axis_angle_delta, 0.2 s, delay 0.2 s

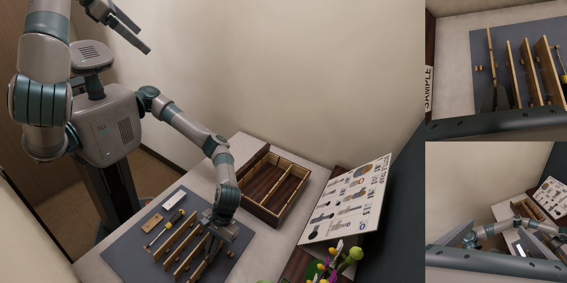R 276 89 677, 18 67 -72, 84 -48 -24, 128. L 701 -100 51, -1 -36 -93, -100 3 0, 5. Base. Camera 914 -410 849, -45 66 -60, 81 58 3

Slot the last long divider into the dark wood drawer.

right position: 0.0 0.0 0.0; rotation: -1.00 -0.05 0.07 0.1
left position: 0.0 0.0 2.2; rotation: 0.13 0.99 0.01 0.1; gripper: 0.0
base: 0.0 0.0 0.0
